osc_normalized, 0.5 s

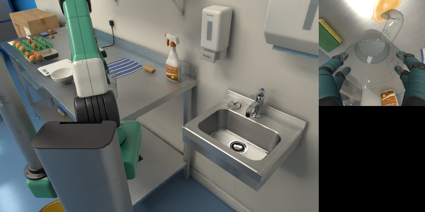R 575 139 1028, 5 -17 -98, 97 25 0, 103, tips 19 -59 148, 18 61 147, -18 61 147, -18 -58 147. Camera -493 -238 1586, 82 8 -57, 6 -100 -6

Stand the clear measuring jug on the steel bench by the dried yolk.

[0.003, 0.003, -0.012, 0.000, 0.000, 0.000, -0.76, -0.001, -0.244, 0.005, -0.006, 0.385, 0.049, -0.006, 0.386, 0.049, -0.006, -0.384, 0.057]
